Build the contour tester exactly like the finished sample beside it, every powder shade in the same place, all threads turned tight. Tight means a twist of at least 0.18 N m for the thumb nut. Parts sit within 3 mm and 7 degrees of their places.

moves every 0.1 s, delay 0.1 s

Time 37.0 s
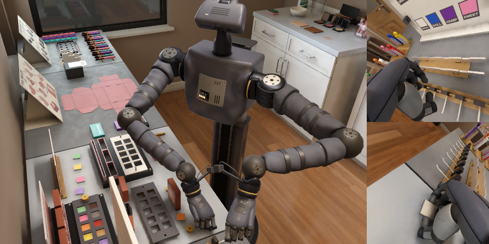C534 R523757453501600500556500417017t517524606i518569607m506544572r490540564l479539557e450683521 L540715410500600500541500591010t517471606i517435608m506456574r490460566l478461559e629658453

Rt500503500m500500497r500500497l501501498
Ri500497500m500500497r500500497l501501498
Rm500500497r500500497l500501498
R500499501t500503499i500496499m500500497r500501498l500500498
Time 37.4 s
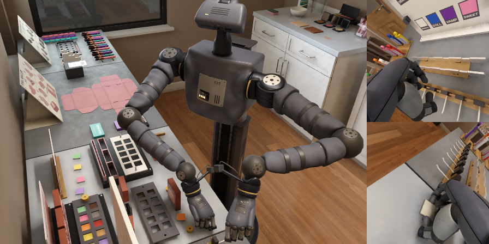C534 R523757453501600500556500417016t517525606i517568607m506544568r490540560l479540554e450683521 L540715410500600500541500591010t517471606i517435608m506456574r490460566l478461559e629658453

R501491503
R502480508m500501498r499501499l500501499
R504468518500501500500
R503460528500502500500e481483506
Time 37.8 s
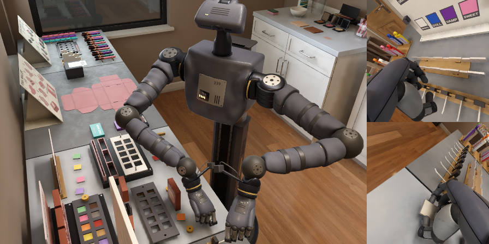C534 R524751456500600500556500417016t517525606i517568607m506544565r490541558l479541553e448681521 L540715410500600500541500591010t517471606i517435608m506456574r490460566l478461559e629658453

R496459535500503500500r500501499e476481510
R487464538
R478471538501502500500
R470477538501502500500
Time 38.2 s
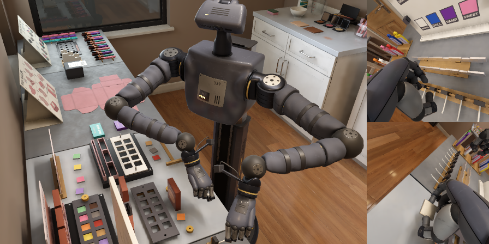C534 R521734471501600500553499415016t517525606i517568607m506545564r490542558l478541552e437674526 L540715410500600500541500591010t517471606i517435608m506456574r490460566l478461559e629659453

R464483537500502500500
R460488536500502500500e466485542
R457493534501502501500
R456497533501502501500
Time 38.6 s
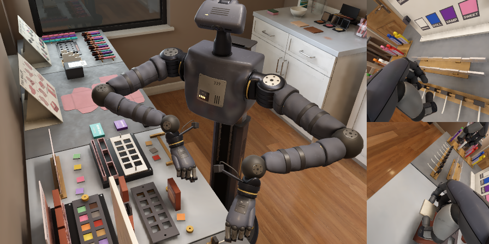C534 R504727487500600499550499413016t517525606i517568607m506545564r490542558l478541552e422668542 L540714410500600500541500591010t517471606i517435608m506456574r490460566l478461559e629659453

R455501531501502500500
R454502529501502500500
R453505528501502500500e485485559
R453507527500502500500e491485559
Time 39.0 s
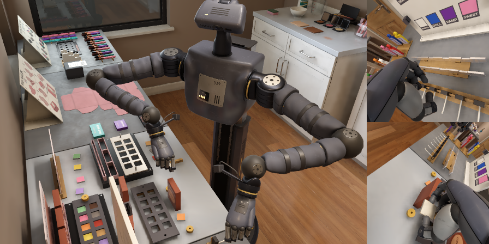C534 R484727501500600500547500412016t517525606i517568607m506545564r490542558l478541552e411664567 L540715410500600500541500591010t517471606i517435608m506456574r490460566l478461559e629659453

R454509526500503500500e496488558
R454511525
R453514524501502500500
R453516523501502500500
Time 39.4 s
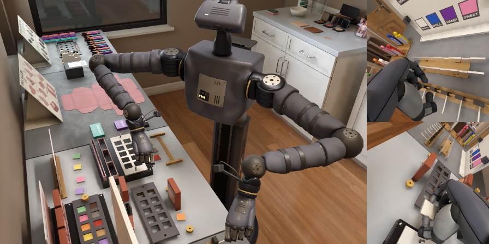C534 R463732512500600500544500410016t517525606i517568607m506545564r490542558l478541552e409658593 L540714410500600500541500591010t517471606i517435608m506456574r490460566l478461559e629659453

R454520522500502501500
R458523519500502501500
R471525514
R485523507501501501500
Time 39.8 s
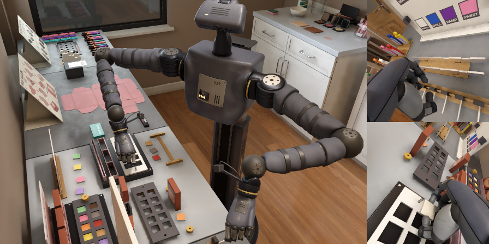C534 R446740521500600500541500409016t517525606i517568607m506545564r490542558l478541552e412656610 L540715410500600500541500591010t517471606i517435608m506456574r490460566l478461559e629659453

R494514502
R498504500500500500500
hold
hold
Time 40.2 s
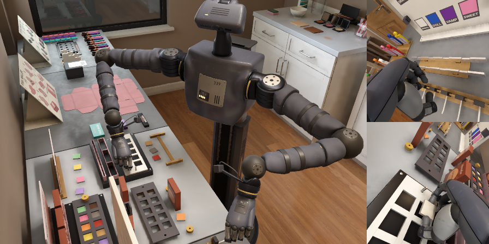C534 R442746523500600501540501408016t517525606i517568607m506545564r490542558l478541552e412658610 L540715410500600500541500591010t517471606i517435608m506456574r490460566l478461559e629659453

hold
hold
R501500499
R501499499
hold
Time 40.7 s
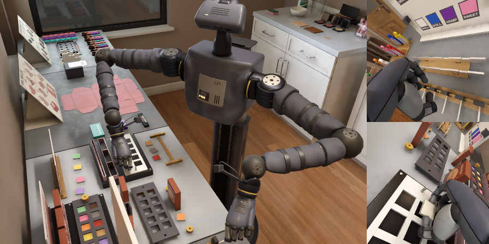C534 R442746523500600501540501408016t517525606i517568607m506545564r490542558l478541552e412658610 L540715410500600500541500591010t517471606i517435608m506456574r490460566l478461559e629659453

hold
hold
R501501502499501500500
R501503504
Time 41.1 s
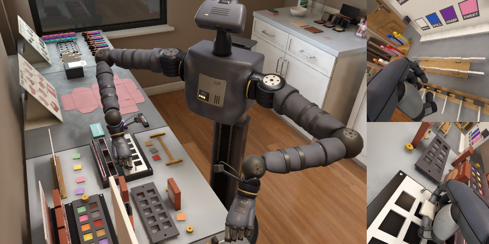C534 R442746522500600500540500408016t517525606i517568607m506545564r490542558l478541552e412657610 L540715410500600500541500591010t517471606i517435608m506456574r490460566l478461559e629659453

R501504503
R500505501
hold
hold
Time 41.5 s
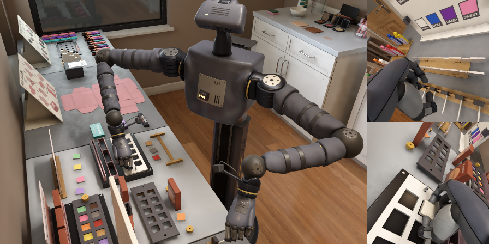C534 R442748523500600500539500408016t517525606i517568607m506545564r490542558l478541552e412658610 L540715410500600500541500591010t517471606i517435608m506456574r490460566l478461559e629659453

R501500501
hold
hold
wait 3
R499501501
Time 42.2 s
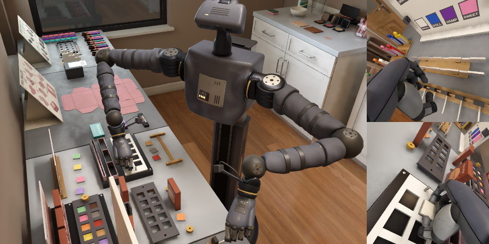C534 R443748524500600500539500408016t517525606i517568607m506545564r490542558l478541552e412658610 L540715410500600500541500591010t517471606i517435608m506456574r490460566l478461559e629659453

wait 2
R500501500
hold
Rt500501500i500498500
Rt500500501i500500501
Rt500498500i500502500
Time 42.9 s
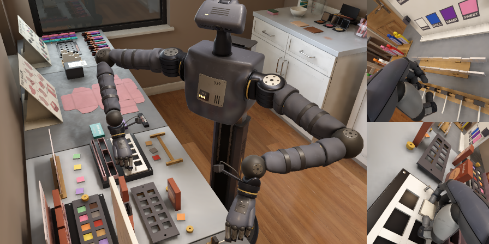C534 R443748524500600500539500408016t517525606i517568607m506545564r490542558l478541552e412658610 L540715410500600500541500591010t517471606i517435608m506456574r490460566l478461559e629659453

Rt500497500i500503500
hold
hold
R500498500
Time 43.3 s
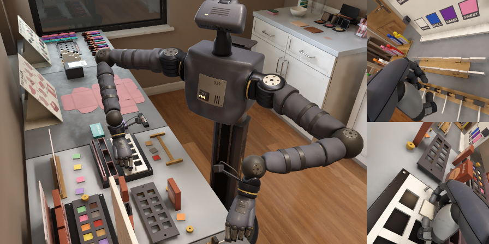C534 R443748524500600500539500408020t517523606i517570607m506545564r490542558l478541552e412658610 L540715410500600500541500591010t517471606i517435608m506456574r490460566l478461559e629659453

R500494500
R500487495500499500500m500499502r500499502l500499501
R501478486500496500500t500499500m500499505l500499504e497493493
R502471476500494500500m500500506r500497504e494490483
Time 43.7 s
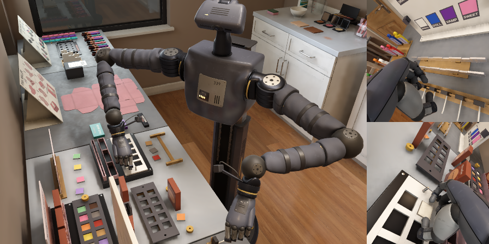C534 R442745523500600500540500408021t517523606i517571607m506544565r490542558l478541553e413657611 L540715410500600500541500591010t517471606i517435608m506456574r490460566l478461559e629659453

R502467466500492500500m500500506l500500503
R503467459500490500500m500500504r500499503
R504468456500490500500m500500503l500500502
R503471454500491500500r500500502
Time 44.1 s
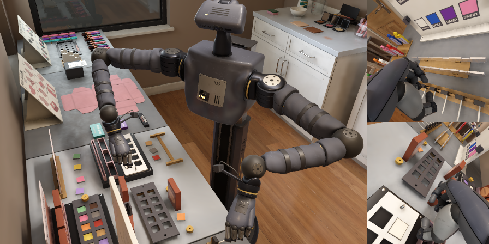C534 R443731509500600500551500414021t517522606i517571607m506544572r490539562l478540557e409653600 L540715410500600500541500591010t517471606i517435608m506456574r490460566l478461559e629659453

R503474452500491500500m500500501r500500502
R504479450500490500500
R504486449500490500500r500501502l501499501e504498447
R504498449500491500500e509504446
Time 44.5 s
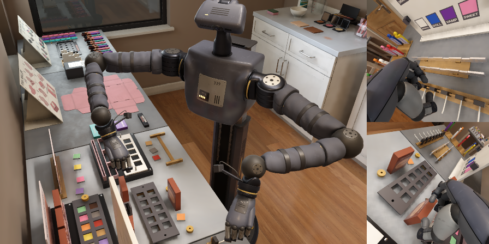C534 R445720488500600500563500422021t517522606i517571607m506544574r490539565l478540558e408651579 L540714410500600500541500591010t517471606i517435608m506456574r490460566l478461559e629659453

R503511450499491500500r500501501e513514447
R503526458499490500500e515522454
R502540468499491500500e517528461 Le499499499
R501549479500491500500e518533469
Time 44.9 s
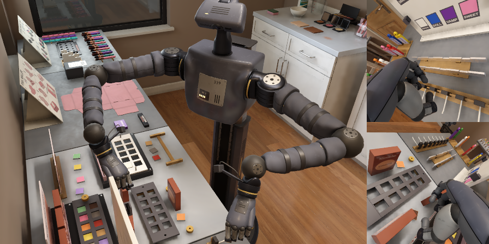C534 R447724466500600500574500433021t517522606i517571607m506544574r490540566l479539559e414656556 L540715410500600500541500591010t517471606i517435608m506456574r490460566l478461559e629659453

R500551487499491500500e518533476
R500548494499492501500
R500537497499494501500
R500523499
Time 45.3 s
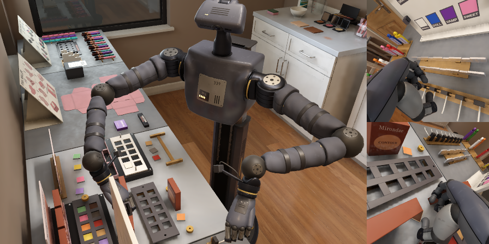C534 R447745460501600500582500443021t517522606i517571607m506544574r490540566l479539559e422671544 L540715410500600500541500591010t517471606i517435608m506456574r490460566l478461559e629658453

R500509500500499500500
R500501500
hold
hold
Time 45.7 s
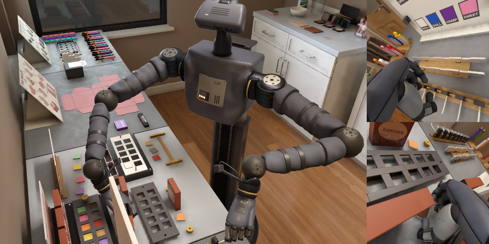C534 R447751459501600500584499446021t517522606i517571607m506544574r490540566l479539559e424675543 L540715410500600500541500591010t517471606i517435608m506456574r490460566l478461559e629658453

R499504500500500501500t499497500i499503500
R499508500
R500512500t500498500
R501513500
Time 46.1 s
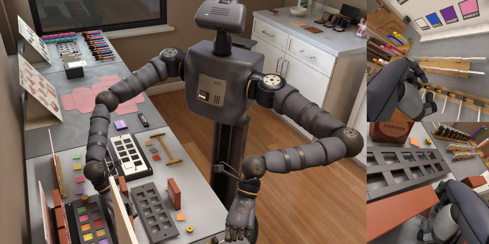C534 R447754459500600500584500446025t516519606i516574607m506544574r490540566l479539559e425676542 L540715410500600500541500591010t517471606i517435608m506456574r490460566l478461559e629658453

R500509500
hold
R500501501i500501501
hold
hold
